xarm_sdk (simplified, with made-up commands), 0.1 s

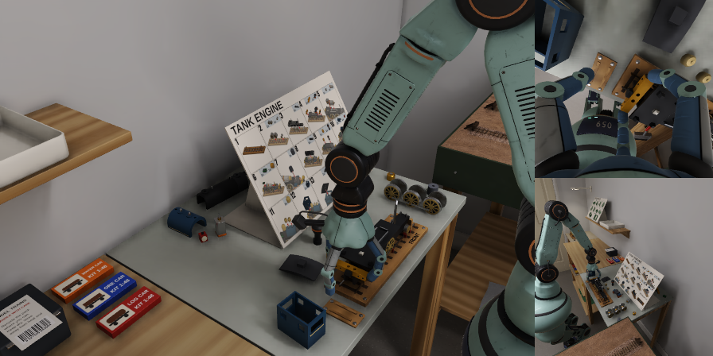R 286 -64 64, 0 0 -100, -39 -92 0, 84, tips 0 -54 147, 41 22 146, -43 23 146. Base. Camera 212 699 744, 24 -82 -52, -96 -26 -3
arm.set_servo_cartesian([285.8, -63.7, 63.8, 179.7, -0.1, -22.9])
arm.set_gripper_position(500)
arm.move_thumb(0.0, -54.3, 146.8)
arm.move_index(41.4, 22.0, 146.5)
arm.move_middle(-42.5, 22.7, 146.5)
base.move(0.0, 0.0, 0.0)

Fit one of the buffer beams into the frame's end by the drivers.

arm.set_servo_cartesian([285.6, -64.0, 62.8, 179.7, -0.1, -22.8])
arm.set_gripper_position(412)
arm.move_thumb(0.0, -54.4, 146.8)
arm.move_index(34.4, 20.7, 145.8)
arm.move_middle(-35.0, 21.1, 145.8)
base.move(-0.1, 0.3, 0.0)
